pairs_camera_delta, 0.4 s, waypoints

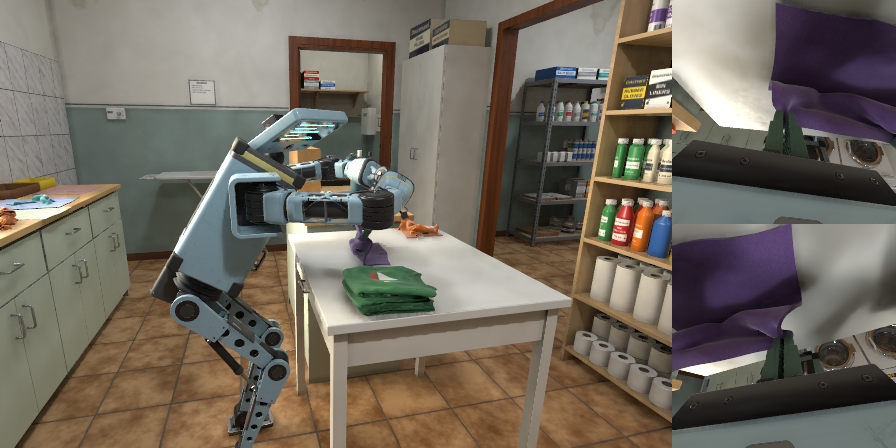R 102 40 1346, -49 85 18, 6 24 -97, 4. L 94 -7 1526, -49 85 18, 5 24 -97, 5. Base. Camera 1291, 1 -97 -25

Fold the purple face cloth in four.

R: position x=+32 y=+29 z=+10 rotation rx=-0.4 ry=-1.6 rz=+6.0 grip=-4 | L: position x=+32 y=+29 z=+9 rotation rx=-0.1 ry=-1.0 rz=+5.9 grip=+2 | base forward=+0 left=+0 turn_left=+0.0
